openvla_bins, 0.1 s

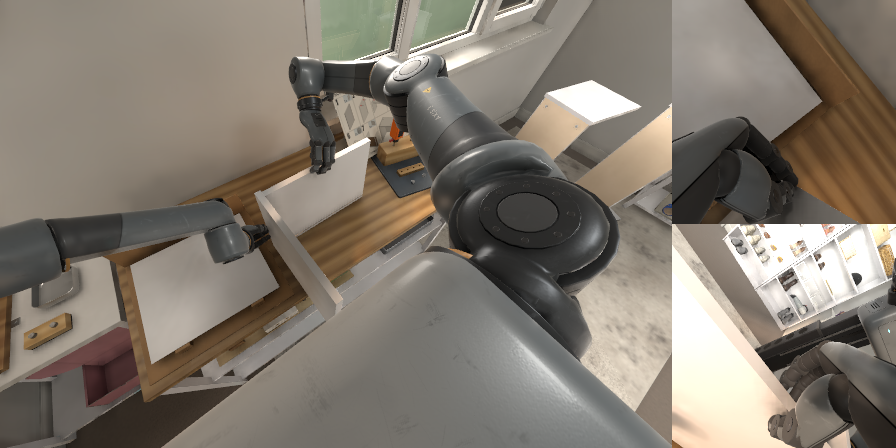R -54 -173 679, -26 72 64, 57 65 -50, 24, tips 17 34 123, 26 74 125, 6 76 125, -15 72 121. L -220 14 717, 47 -30 83, 72 -41 -56, 0, tips 16 -46 120, 24 -53 125, 6 -52 125, -13 -51 121. Base. Head -36 58. Camera 1516, 0 -53 -85

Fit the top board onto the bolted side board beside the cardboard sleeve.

128 128 128 128 128 128 138 128 128 128 128 128 128 128 127 128 128 128 128 128 128 128 128 128 128 0 128 128 128 128 128 128 128 128 127 128 128 128 128 128 128 128 128
